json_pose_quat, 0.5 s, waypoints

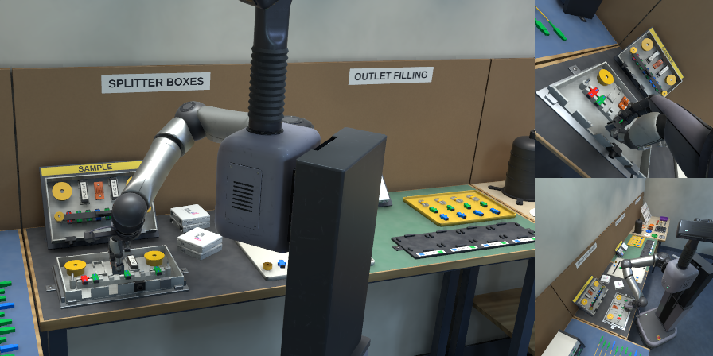R 406 -21 85, -1 -1 -100, 73 -69 0, 6, tips 13 30 104, 20 49 105, 6 49 106, -8 36 47. Base. Camera -486 1126 857, 40 -85 -36, -89 -44 6
{"arm": {"position": [0.406, -0.021, 0.085], "rotation": [0.002, 0.918, 0.396, -0.004], "gripper": 0.006, "thumb": [0.013, 0.030, 0.104], "index": [0.020, 0.049, 0.105], "middle": [0.006, 0.049, 0.106], "ring": [-0.008, 0.036, 0.047]}, "base": [0.000, 0.000, 0.000]}

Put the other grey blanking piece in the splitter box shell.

{"arm": {"position": [0.412, -0.010, 0.065], "rotation": [0.000, 0.912, 0.411, 0.001], "gripper": 0.000, "thumb": [0.014, 0.043, 0.100], "index": [0.019, 0.042, 0.103], "middle": [0.005, 0.042, 0.103]}}
